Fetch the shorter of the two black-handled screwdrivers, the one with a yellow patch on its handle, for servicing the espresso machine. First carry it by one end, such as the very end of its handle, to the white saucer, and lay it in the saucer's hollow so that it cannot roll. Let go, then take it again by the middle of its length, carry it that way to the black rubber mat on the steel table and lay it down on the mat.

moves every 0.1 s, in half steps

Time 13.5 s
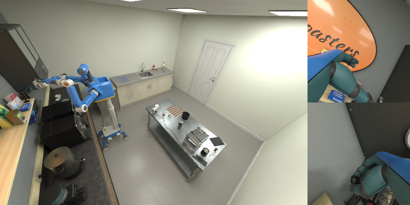C539 R130695510456548425414500551018t515529624i521562625m504562625e167693614 L237634491414514548550532580096t515512623i521394624m504394625e299719481

hold
R523492515507496498500
R546490528514492496500e499480516
R565494541520488498500
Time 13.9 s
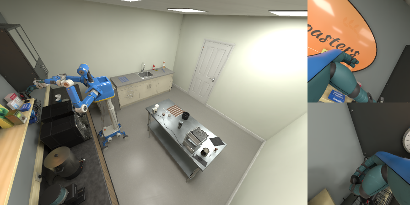C539 R134695511458552426413499549018t515529624i521562625m504562625e167691615 L237635490414514549550532580096t515512623i521394624m504394625e299719481

R573506547524486503500
R576522552527484508500
R571540555530482511500
R556558557531480516500e484500539
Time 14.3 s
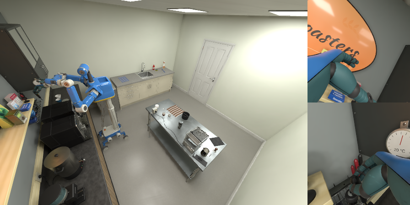C539 R149700521463563432408487538018t515529624i521562625m504562625e165690622 L237634491414514549550532580096t515512623i521394624m504394625e299719481

R543570559528480519500
R527578562525478520500
R516584565525476520500
R504586570523476520500e475524568
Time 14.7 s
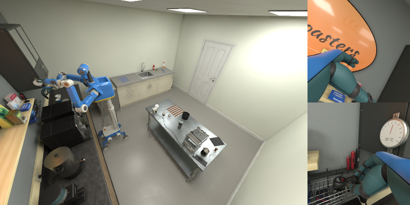C539 R156716532464570439407469519018t515529624i521562625m504562625e160693632 L237634490414514549550532580096t515512623i521394624m504394625e299719481

R495586574521476519500e479522577
R486584575520474517500e482524587
R481584576521472513500e486530594
R478580573522472511500e492528596
